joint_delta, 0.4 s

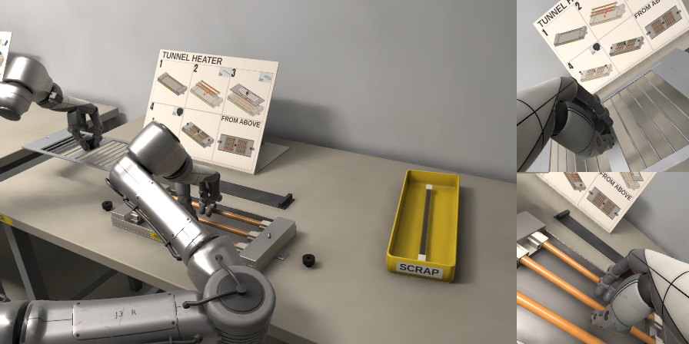R joints 57 61 -38 125 55 -97 67, 631 -246 39, 0 -1 -100, 100 -6 0, 21, tips 16 32 134, 26 69 136, 7 69 135, -11 43 70. L joints 122 59 -115 108 83 -47 76, 710 147 108, -1 -4 -100, -100 6 0, 11, tips 16 -37 133, 26 -63 135, 6 -66 135, -11 -42 62. Torso joints 525. Base. Camera -97 -836 605, 76 46 -46, 48 -87 -6

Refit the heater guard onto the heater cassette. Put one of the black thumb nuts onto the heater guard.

R498562563484571511446500t500499500i500499500m500500500r500500500 L513429517507486478586489t497488496i499506498m501506498r500499500 T502 B500500500
